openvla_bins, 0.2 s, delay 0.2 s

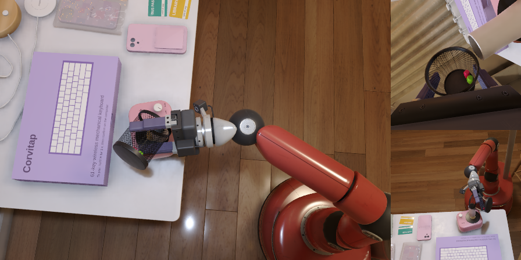R -116 18 822, -99 10 4, 9 55 83, 80. Camera 996, 1 -24 -97

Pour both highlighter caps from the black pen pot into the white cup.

129 125 127 118 121 130 171
